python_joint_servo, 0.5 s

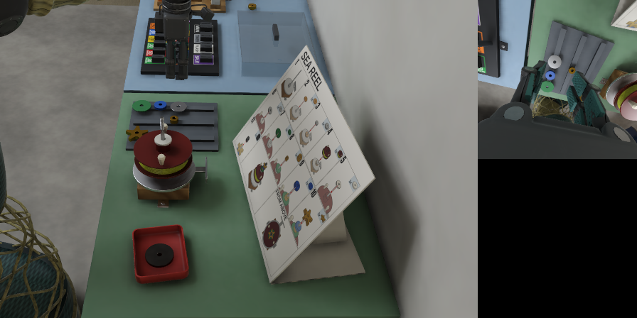R joints 140 -8 68 88 -36 -72 60, 540 327 149, -1 -1 -100, 29 -96 1, 50. Torso joints 416. Camera 926 -758 881, -15 73 -67, 97 25 6
arm.servo_j([2.436, -0.136, 1.188, 1.541, -0.632, -1.262, 1.039])
arm.gripper.move(0.050)
torso.move(0.416)

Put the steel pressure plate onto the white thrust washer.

arm.servo_j([2.372, -0.185, 1.127, 1.607, -0.687, -1.114, 1.077])
